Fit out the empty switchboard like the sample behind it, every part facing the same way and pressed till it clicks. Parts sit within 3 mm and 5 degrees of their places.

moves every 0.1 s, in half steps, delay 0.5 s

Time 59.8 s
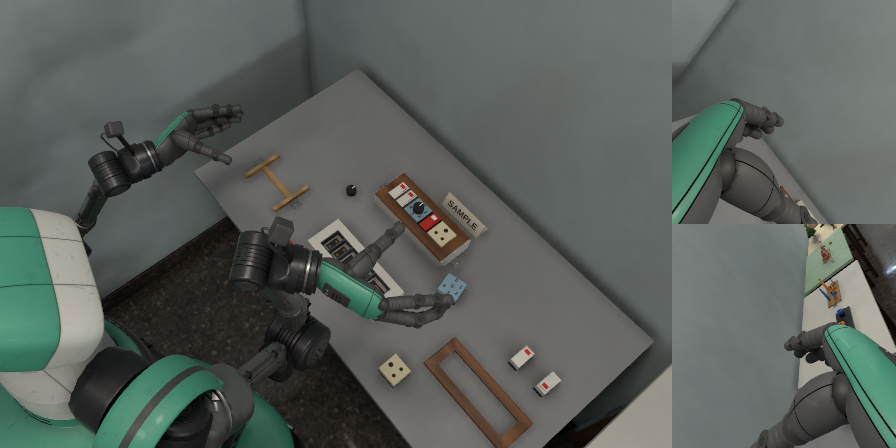C562 R522680329587515548547509412096t515488623i521606624m504606625r487607622l472604602e473757328 L443714410599512494495493400096t515512623i521394624m504394625r487393622l472396602e342775383

hold
R498492499e473494517 L500492497e519506480
R498474496501500498500e430478540 L498474496e548506446
R497458495e396456549 L498458496501500498500e564494420
R495454496e391446539 L498454496e562480414
R497462500e402448527 L501464498e555476418
R502480504e415460523 L503482500499500502500e553484427
R505496507499500502500e442480517 L505498504e541496448
R503504505e473494511 Le523502475
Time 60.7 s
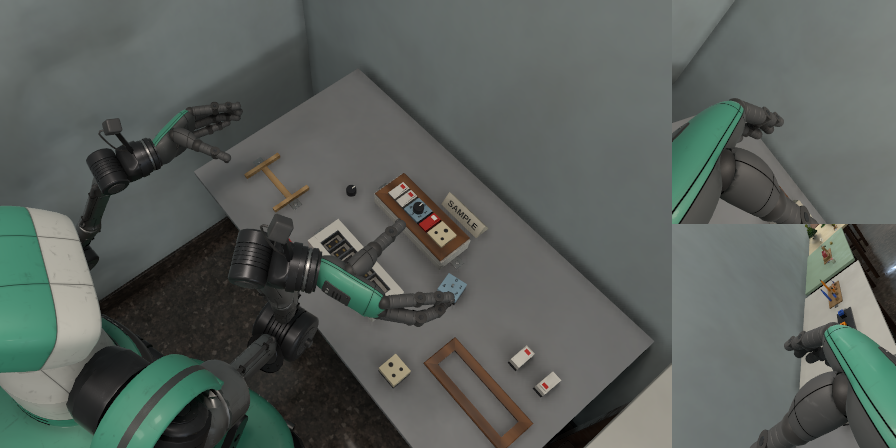C562 R522676329587514548547509412096t515488623i521606624m504606625r487607622l472604602e462752335 L443710410599512494495494400096t515512623i521394624m504394625r487393622l472396602e350775375

hold
hold
hold
hold
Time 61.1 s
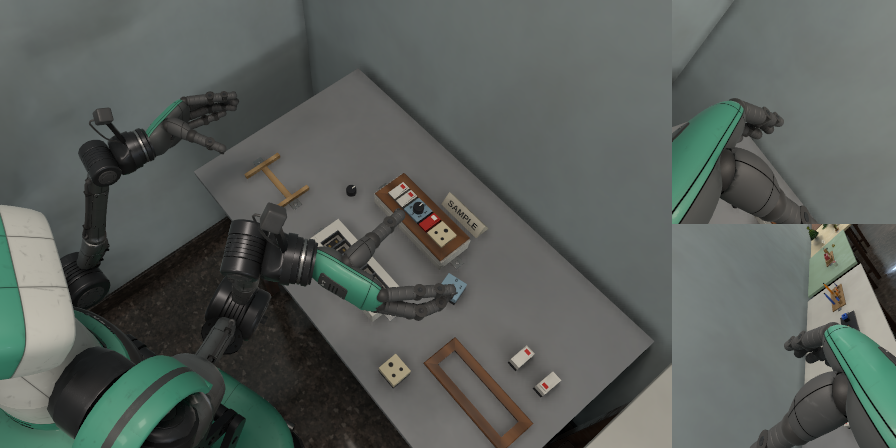C562 R521671329586515548547509412096t515488623i521606624m504606625r487607622l472604602e445744339 L443705410599512494494493400096t515512623i521394624m504394625r487393622l472396602e360772360

Ri499500500m500493500r500499500
Ri497500500m500467494r500480501l501492504 L500500500
Ri495500500m501444473r501448487l503463506
Ri495500500m502448456r502437457l507439486
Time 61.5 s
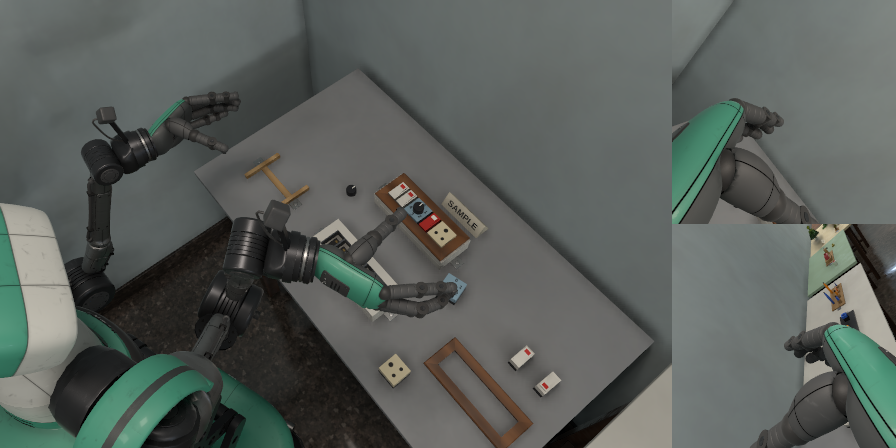C562 R522671329586515548547509412096t515488623i521606624m504606625r487607622l472604602e444744340 L443705410599512494495493400096t515512623i521394624m504394625r487393622l472396602e361772360

Rm502471460r502456447l506445457
Rm501491477r502484459l505472452
Rm501497491r501498486l501496471
Rm500499494r500500498l500501491
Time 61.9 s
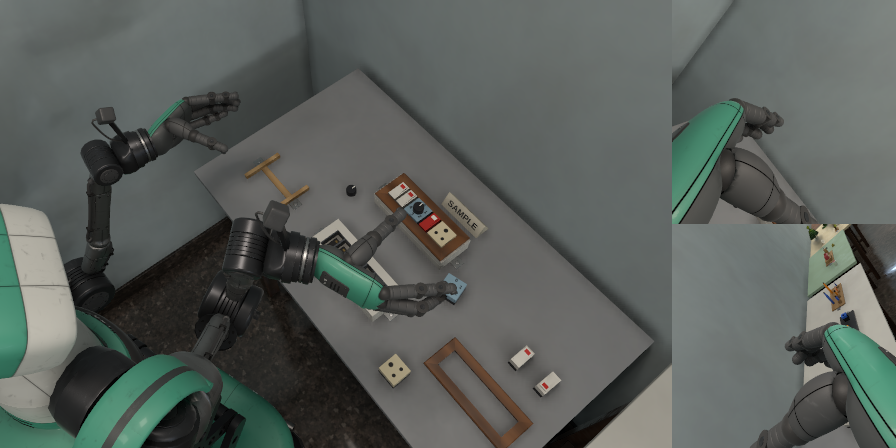C562 R522671329586515548547509412086t515488623i518605624m504573619r488584622l473593607e444744340 L443705410599512494495493400096t515512623i521394624m504394625r487393622l472396602e361772360

Rm500500496r500500498
Rr500501496l500500498
R508502496494498501500t500505502i500489502e514504496
R522506495487496503500t500511502i500483502e537506487
